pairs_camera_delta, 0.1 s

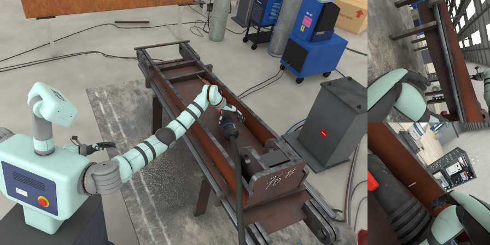R 226 -5 1472, 8 84 54, 98 -17 11, 81, tips 13 -12 103, 17 86 105, 3 86 105. L -383 123 1524, 84 2 -54, -54 18 -83, 66, tips 12 0 105, 18 -79 105, 3 -79 105. Camera 1411, 8 -73 -67

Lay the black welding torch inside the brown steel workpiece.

R: position x=-7 y=-33 z=-36 rotation rx=+0.9 ry=+0.7 rz=-1.4 thumb thumb_x=+0 thumb_y=+1 thumb_z=+1 index index_x=+0 index_y=+1 index_z=+0 middle middle_x=+0 middle_y=+2 middle_z=+0 | L: position x=-1 y=+0 z=+0 grip=+1 thumb thumb_x=+0 thumb_y=+0 thumb_z=+0 index index_x=+0 index_y=-1 index_z=+0 middle middle_x=+0 middle_y=+0 middle_z=+0
